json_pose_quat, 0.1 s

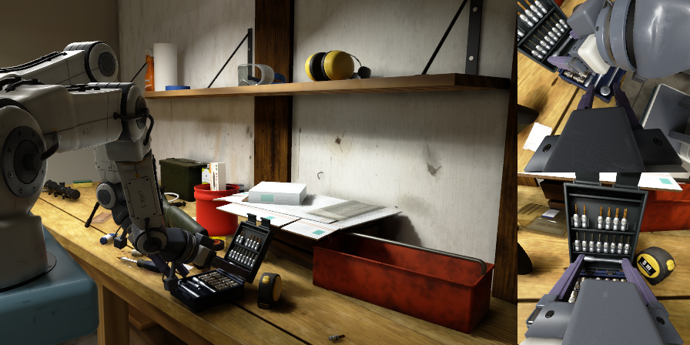R 805 190 50, 87 1 -50, 1 -100 0, 71. L 679 236 48, 38 -57 -73, -83 -55 -1, 35. Camera 260 -639 426, 59 80 -15, 81 -59 1
{"right": {"position": [0.805, 0.190, 0.050], "rotation": [0.005, -0.865, -0.004, -0.501], "gripper": 0.071}, "left": {"position": [0.679, 0.236, 0.048], "rotation": [0.172, 0.819, -0.441, 0.324], "gripper": 0.035}}

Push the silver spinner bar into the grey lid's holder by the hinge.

{"right": {"position": [0.813, 0.189, 0.043], "rotation": [0.000, -0.867, -0.002, -0.499], "gripper": 0.061}, "left": {"position": [0.677, 0.236, 0.037], "rotation": [0.168, 0.822, -0.445, 0.313]}}
